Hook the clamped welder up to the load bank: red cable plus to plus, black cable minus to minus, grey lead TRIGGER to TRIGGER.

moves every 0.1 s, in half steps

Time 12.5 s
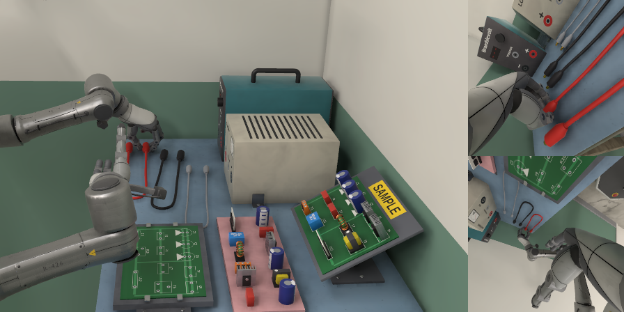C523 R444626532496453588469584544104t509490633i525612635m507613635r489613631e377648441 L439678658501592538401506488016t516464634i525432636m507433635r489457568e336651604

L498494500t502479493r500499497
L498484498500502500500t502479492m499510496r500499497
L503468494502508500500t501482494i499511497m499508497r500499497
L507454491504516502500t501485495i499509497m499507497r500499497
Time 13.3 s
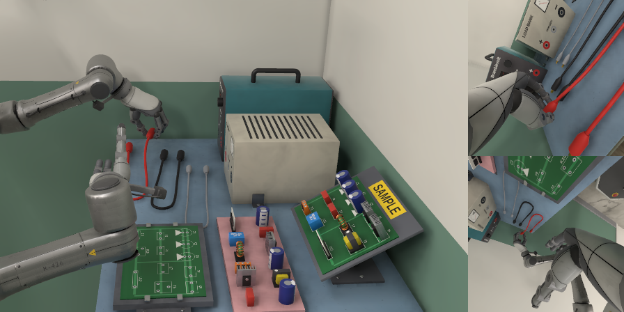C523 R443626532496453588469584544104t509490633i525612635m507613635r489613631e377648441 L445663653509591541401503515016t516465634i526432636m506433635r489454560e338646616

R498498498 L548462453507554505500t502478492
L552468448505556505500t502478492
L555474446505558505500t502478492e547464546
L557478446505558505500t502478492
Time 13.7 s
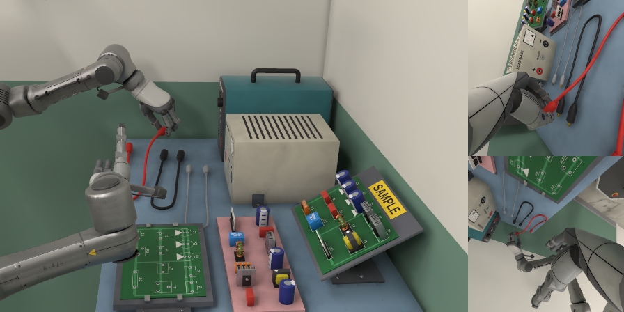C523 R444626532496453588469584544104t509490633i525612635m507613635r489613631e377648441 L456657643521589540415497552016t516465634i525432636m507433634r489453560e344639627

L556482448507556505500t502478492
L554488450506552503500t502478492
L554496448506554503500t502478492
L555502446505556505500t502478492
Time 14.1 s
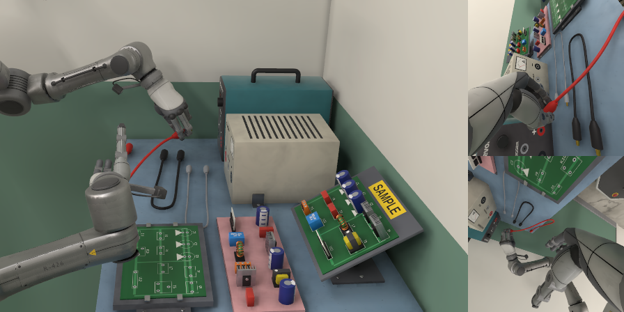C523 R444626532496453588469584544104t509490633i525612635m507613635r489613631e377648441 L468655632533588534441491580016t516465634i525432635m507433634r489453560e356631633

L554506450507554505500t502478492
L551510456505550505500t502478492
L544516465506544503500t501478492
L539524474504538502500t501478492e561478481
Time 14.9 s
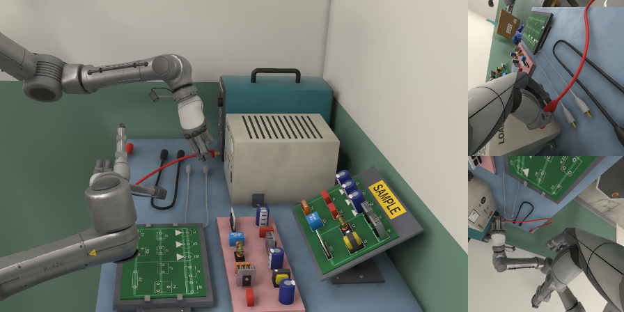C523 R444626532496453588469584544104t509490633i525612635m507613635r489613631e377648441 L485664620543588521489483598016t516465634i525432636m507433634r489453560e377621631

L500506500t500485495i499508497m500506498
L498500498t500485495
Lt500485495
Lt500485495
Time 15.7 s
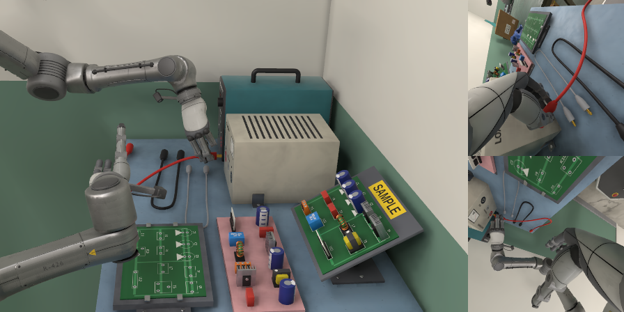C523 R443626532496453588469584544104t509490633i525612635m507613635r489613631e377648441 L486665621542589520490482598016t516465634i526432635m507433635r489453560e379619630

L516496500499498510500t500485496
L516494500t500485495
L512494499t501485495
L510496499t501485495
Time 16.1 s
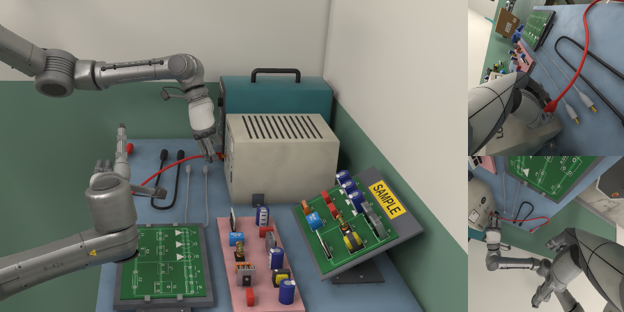C523 R444626532496453588469584544104t509490633i525612635m507613635r489613631e377648441 L490665621537591520490482598016t516465634i526432635m507433635r489453560e385616629

L508496499t501485495
Lt501485495
Lt501483494i499510497m499507497
Lt501481493i498511497m499509496
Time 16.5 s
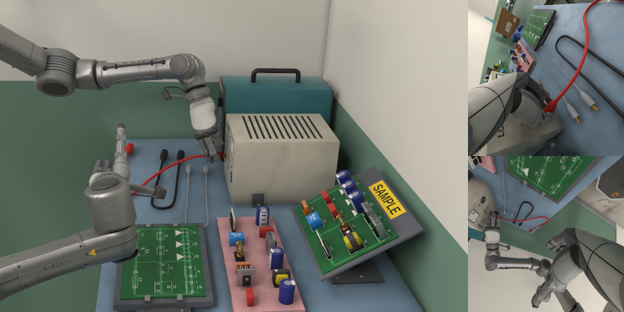C523 R443626532495453588469584544104t509490633i525612635m507613635r489613631e377648441 L490665621537591520490482598016t516464634i526432635m507433635r489453560e386616628

Lt501478492i498512496m499510496
L502498498t502473489i497515495m499512495r500501500
L506498499t505458478i496524491m499520490r500501501
L510496499t507449468i495529487m499525486
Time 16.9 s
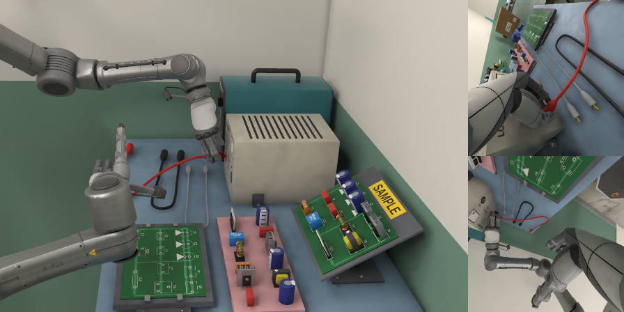C523 R443626532496453588469584544104t509490633i525612635m507613635r489613631e377648441 L491665621537591520490482598014t516463634i525432636m506434634r489454561e387615628

L514496502t507450468i496530486m499525486
L516496500t507450468m499525486r500500499
L518498500t507450468
L520498500t507451469i495531486
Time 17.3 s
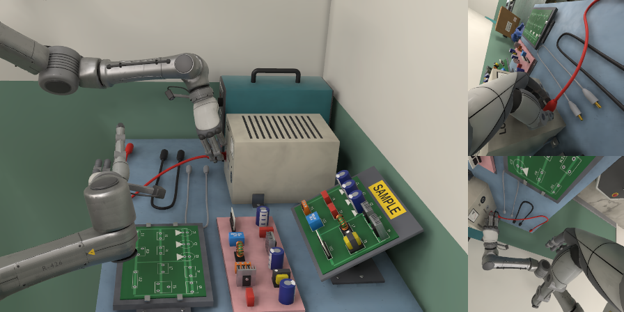C523 R443626532495453588469584544104t509490633i525612635m507613635r489613631e377648441 L493665622537591520490482598014t517462633i525432636m506434634r489454560e389614627

L516498502t507451469m499526486r500499500
L514496500t508450467i495530486
Lt508450467
Lt508450467
L512498499t508450467
L504498498500500500500t508450468
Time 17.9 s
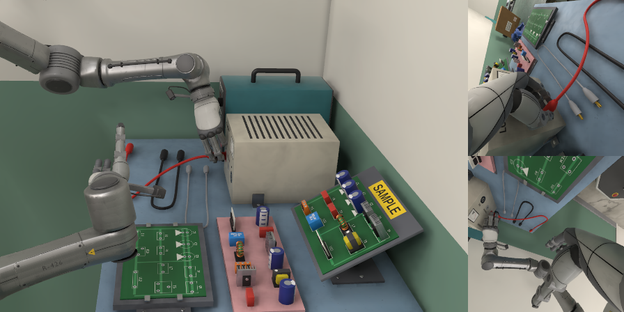C523 R443626532495453588469584544104t509490633i525612635m507613635r489613631e377648441 L493665622537591520490482598014t517462633i527432636m507433634r489453560e390613626

L498498498t505460479i495523491m499520490
L496498498t501485495i498508498m500507497
L496498498t500500499i500499500m499500500
Lt500500499m499499500
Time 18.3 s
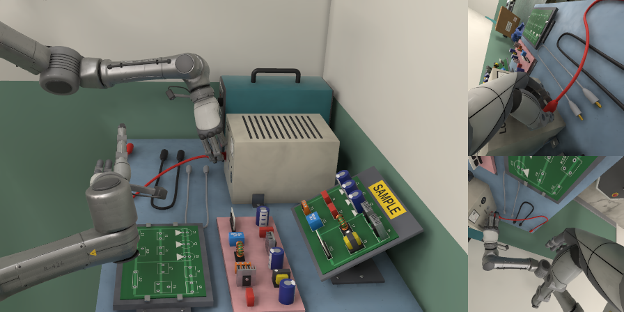C523 R444626532496453588469584544104t509490633i525612635m507613635r489613631e377648441 L493665622537591520490483598017t516465633i527431636m507432635r489453560e389614627

Li500499500
Lt500499500i500499500m500499500
L500498498t500501500i500497500m500497500
L498494498t499507500i500494499m500492500r500501503
L494486497t499509500i499495499m500492500r500503506
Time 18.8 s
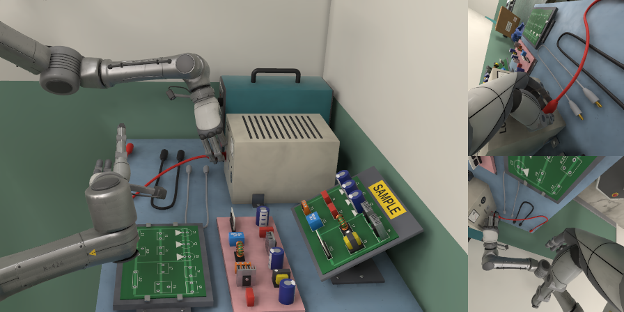C523 R444626532496453588469584544104t509490633i525612635m507613635r489613631e377648441 L493665622537591520490483598024t516468633i527427636m507428635r489453561e389614627

L488476499500498500500t499506501i499498500m500496501r500503507
L482468498500494500500r500502507
L467464504498484498500i499501500m500502500
L450464512496474496500r500500503
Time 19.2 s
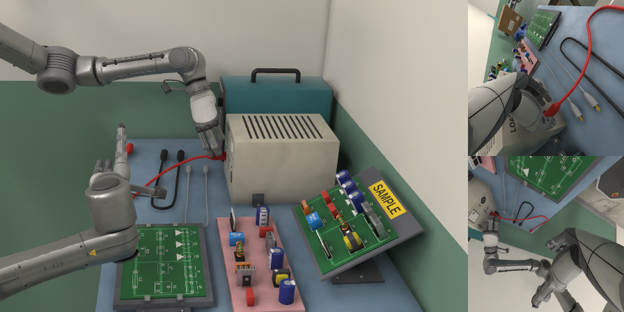C523 R444626532495453588469584544104t509490633i525612635m507613635r489613631e377648441 L489659622536591522485483597033t515474634i526425635m507424635r489457570e384615630

L434474527495462495500m500501500
L426484534495452495500
L421496537495448493500e406550509
L421504537495448493500e408552497
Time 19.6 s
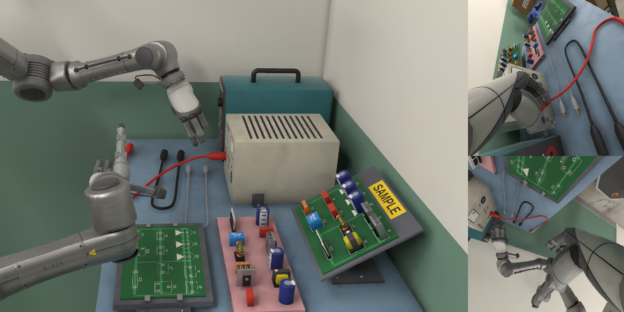C523 R443626532495453588469584544104t509490633i525612635m507613635r489613631e377648441 L475656629532590529455488588032t515474634i526426635m507425635r489456571e366624636

L419514539495446493500e407554487
L419520539495444493500e410552477
L419524539495446493500e413550470
L421524539495448493500e422548461
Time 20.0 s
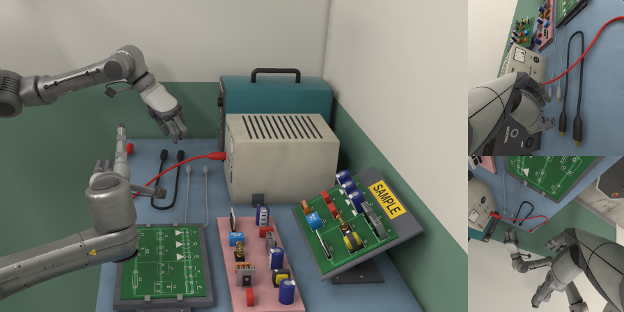C523 R443626532495453588469584544104t509490633i525612635m507613635r489613631e377648441 L458659638524590535424494565032t515474634i526426635m507425635r489456571e346635632

L421522541495446493500
L419522541495444493500
L417520541495442493500
L419518541497444494500
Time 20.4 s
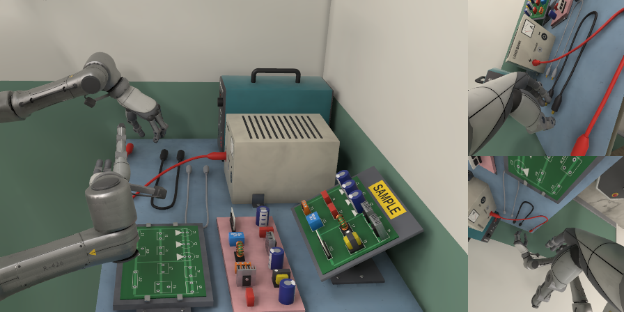C523 R443626532495453588469584544104t509490633i525612635m507613635r489613631e377648441 L442664647514591538405501531032t515474634i526426635m507425635r489456571e331644622

L427512536496452496500
L442510529496460498500
L459506521498470498500
L472504513500482498500
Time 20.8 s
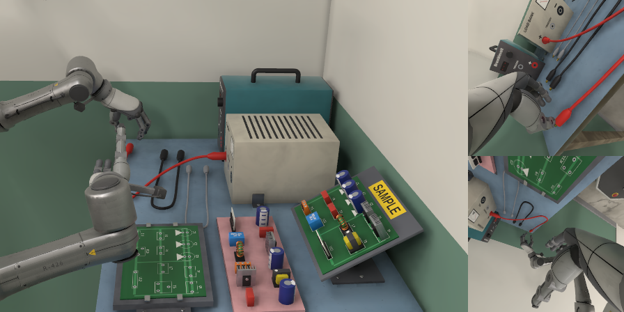C523 R443626532495453588469584544104t509490633i525612635m507613635r489613631e377648441 L429666654506592538400505502032t515474634i526426635m507425635r489456571e323648613

L485502504502492500500
hold
hold
L500498498500500500500
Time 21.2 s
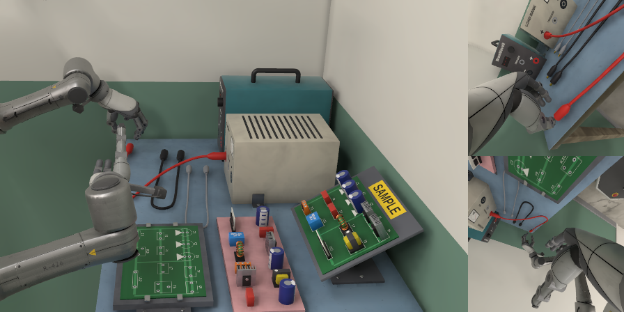C523 R444626532496453588469584544104t509490633i525612635m507613635r489613631e377648441 L427667655504592539400505499032t515474634i526426635m507425635r489456571e322649612

hold
L498496498
L498502498
L498510498
L498522498
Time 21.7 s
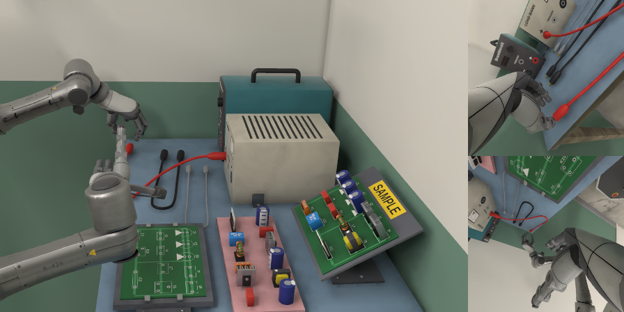C523 R443626532496453588469584544104t509490633i525612635m507613635r489613631e377648441 L428668655504592538400505499032t515474634i526426635m507425635r489456571e322649611

L498532498
L498536498502500500500
L498534498
L498526500t501496500i500502500m500504500
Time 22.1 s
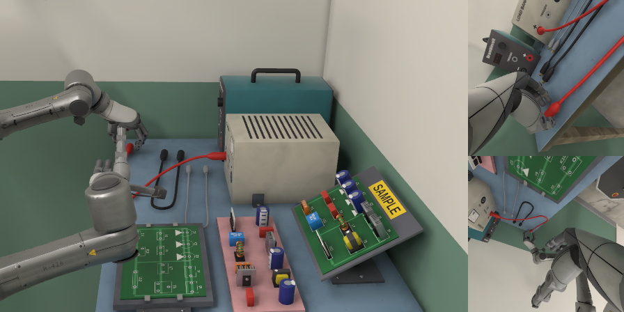C523 R444626532496453588469584544104t509490633i525612635m507613635r489613631e377648441 L428675655504592539400505499032t515474634i526426635m507425635r489456571e321650609

L498518500t501495500i500504500m500505500
L498510498t501495500m500505500
Lt501496500i500504500m500505500
Lt501496500i500504500m500505500
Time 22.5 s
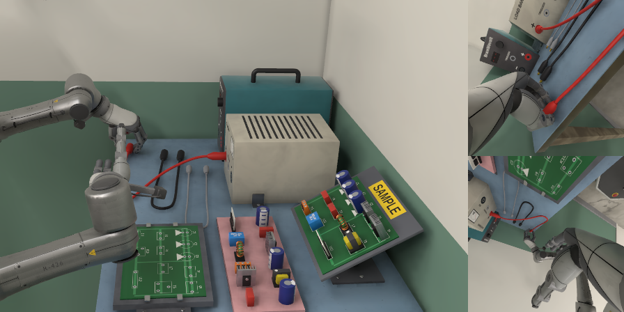C523 R443626532496453588469584544104t509490633i525612635m507613635r489613631e377648441 L428678655504592539400505499021t516468634i525429635m507432636r489456571e321650608

Lt501496500i500504500m500505500
Lt500501500i500505500m500500499
Li500505500m500500499
Li500506500
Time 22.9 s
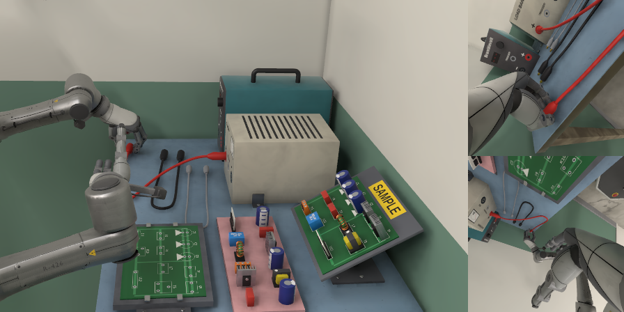C523 R444626532496453588469584544104t509490633i525612635m507613635r489613631e377648441 L428677654505592539400505499021t515469635i525432636m507433635r489456571e321650608

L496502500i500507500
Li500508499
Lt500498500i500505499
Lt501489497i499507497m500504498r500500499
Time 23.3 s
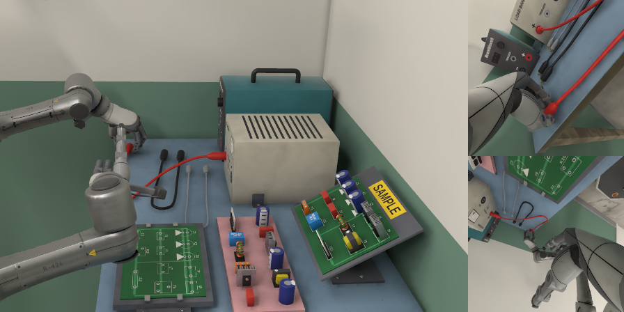C523 R444626532496453588469584544104t509490633i525612635m507613635r489613631e377648441 L428677654505592539400506499020t515469635i526434637m507433635r489456571e321650608

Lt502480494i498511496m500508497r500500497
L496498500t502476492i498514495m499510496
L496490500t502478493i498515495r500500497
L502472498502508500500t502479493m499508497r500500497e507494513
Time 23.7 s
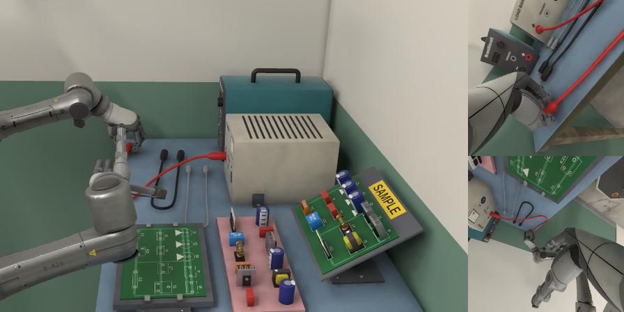C523 R444626532496453588469584544104t509490633i525612635m507613635r489613631e377648441 L428676655504592539400505499015t516467634i526435636m506436634r489456567e321650608

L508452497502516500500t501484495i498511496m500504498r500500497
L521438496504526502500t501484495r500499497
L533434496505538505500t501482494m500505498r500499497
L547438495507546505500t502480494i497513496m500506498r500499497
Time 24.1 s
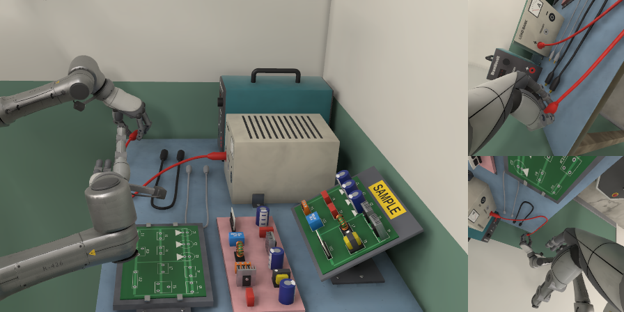C523 R443626532496453588469584544104t509490633i525612635m507613635r489613631e377648441 L433664654511591541402503521015t516466634i526435636m506436634r489455563e323645619

L557448495507552505500t502478492i497514495m500507497r500499497
L565458494507556505500t502478493
L569466492507558505500t502478493r500499498
L571474492508558503500t502478493i497515495r500499499e567442562
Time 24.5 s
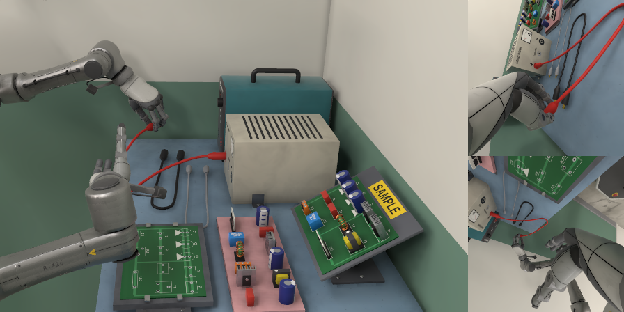C523 R444626532496453588469584544104t509490633i525612635m507613635r489613631e377648441 L448657653523589540418496557015t516466634i526435636m507436634r489454560e332633636

L573482492508558503500t502478493
L575490493507556505500t501478493
L575498493507556505500t501479492
L573508494507556505500t501479492i497515494m500508497
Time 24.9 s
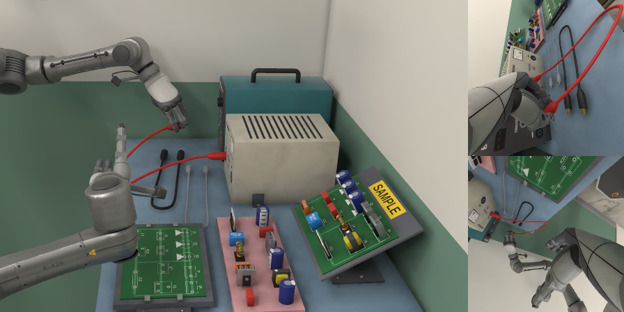C523 R444626532496453588469584544104t509490633i525612635m507613635r489613631e377648441 L464657651535588533447489584015t516466634i526435636m507436634r489454560e348622645

L571514494508554503500t501478492
L563518495506550503500t501479493
L555524496506542503500t501478493
L543530497506532503500t501478493
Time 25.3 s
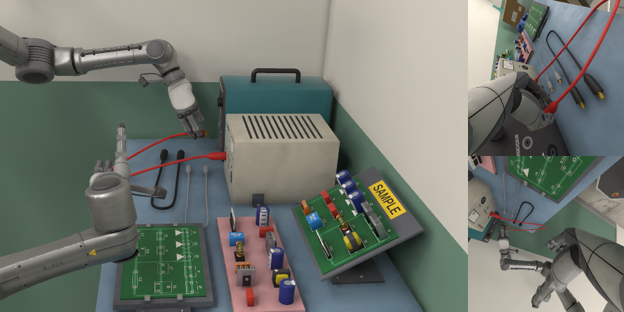C523 R444626532496453588469584544104t509490633i525612635m507613635r489613631e377648441 L477662651543587524478484596015t516466634i526435636m507436634r489454560e367613645

L529534497504522502500t501478493
L516526498502514500500t501478492
L508516499502508500500t501478492
L502508498t501479493i497514495m499507497
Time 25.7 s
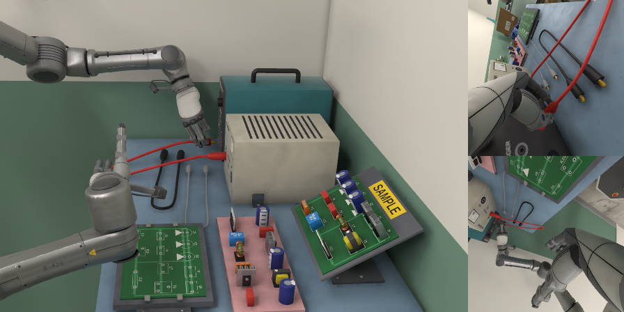C523 R443626532496453588469584544104t509490633i525612635m507613635r489613631e377648441 L481667650544587521487483598015t516466634i526435636m507436634r489454560e375611641

Lt501485495i497511496m500504498
Lt501485495
L498496498t501485495
Lt501485495
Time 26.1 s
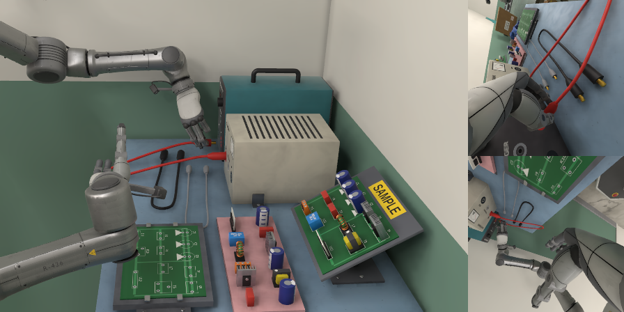C523 R443626532496453588469584544104t509490633i525612635m507613635r489613631e377648441 L481668650544587521487483598015t516466634i525435636m507436634r489454560e376611641

L502496498t501485495
L506496501500498498500t501484495
L510494501t500484495
L512494501500498498500t500484495
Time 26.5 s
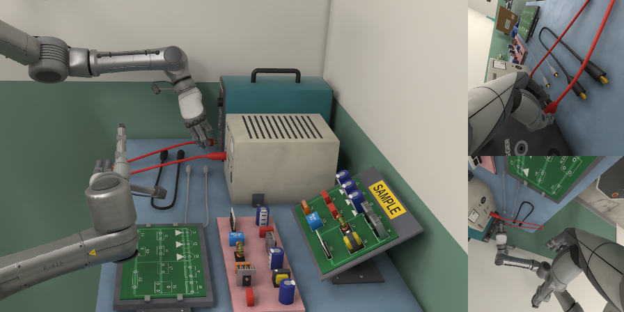C523 R444626532496453588469584544104t509490633i525612635m507613635r489613631e377648441 L483667651545587521486483598015t516466634i525435636m507436634r489454560e377611640

L514494500500498498500t500484495
L512496499t500484495
L512496499t500484495
L508496499t500485495
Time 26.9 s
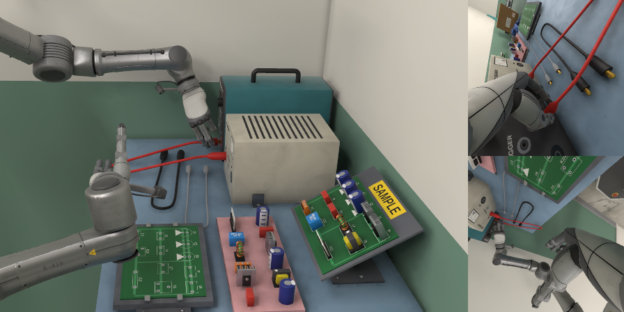C523 R443626532496453588469584544104t509490633i525612635m507613635r489613631e377648441 L486668652545587522485483597015t516466634i525435636m507436634r489454560e381609638

L506496499t500483495i498512496m499505498
Lt501481494i498513496m499506498
Lt501478493i498514495m499507497
Lt501478493i498515495m500508497
